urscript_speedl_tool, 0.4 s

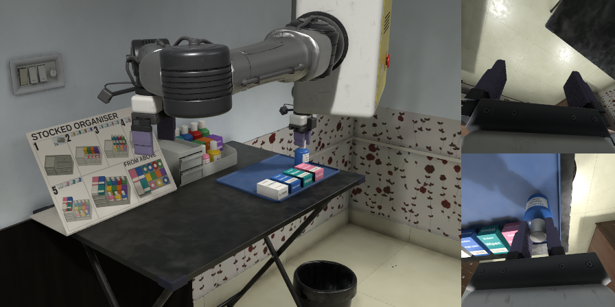R 249 619 1908, 0 100 0, 67 0 74, 24. L -157 358 1111, 0 100 0, 32 0 95, 94. Base. Camera 1467, 0 33 94, 100 1 0

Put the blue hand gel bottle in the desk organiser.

speedl(in_tool([0.079, -0.057, -0.052, 0.00, 0.00, 0.00]), a=5) # right
rq_move(203) # right
speedl(in_tool([0.000, 0.000, 0.000, 0.00, 0.00, 0.00]), a=5) # left
rq_move(0) # left
set_base([0.000, 0.000, 0.000])
